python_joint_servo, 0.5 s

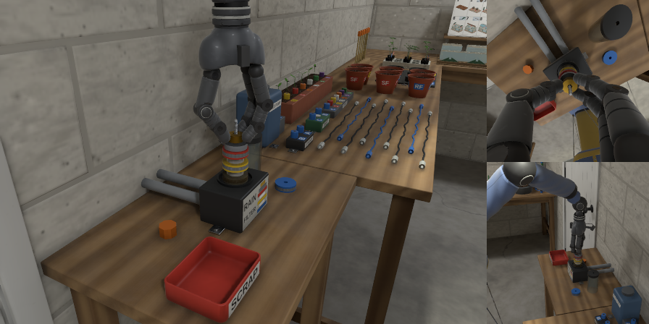R joints 137 7 -128 105 -51 38 -65, 700 56 174, 0 -3 -100, -34 -94 3, 16, tips 0 -19 177, 15 19 178, -15 19 178. Torso joints 516. Camera 272 492 398, 61 -67 -42, -73 -68 2
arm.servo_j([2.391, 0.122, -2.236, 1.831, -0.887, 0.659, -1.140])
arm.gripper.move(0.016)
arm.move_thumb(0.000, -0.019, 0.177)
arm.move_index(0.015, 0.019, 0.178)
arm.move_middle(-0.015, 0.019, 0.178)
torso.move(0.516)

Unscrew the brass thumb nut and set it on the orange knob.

arm.servo_j([2.494, 0.057, -2.368, 1.880, -0.675, 0.657, -2.098])
arm.gripper.move(0.001)
arm.move_thumb(0.000, -0.011, 0.173)
arm.move_index(0.015, 0.012, 0.176)
arm.move_middle(-0.015, 0.013, 0.176)
